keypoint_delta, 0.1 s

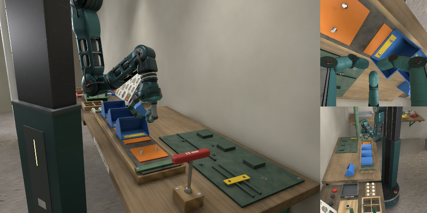R -49 255 764, -13 96 24, -53 -27 80, 19, tips 0 -19 136, 15 9 135, -15 9 136. Base. Camera 1242, 1 26 97, 100 -4 0

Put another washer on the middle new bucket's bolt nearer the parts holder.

R523501542515502483495506480t500499500i502501501m498501501 B500500500
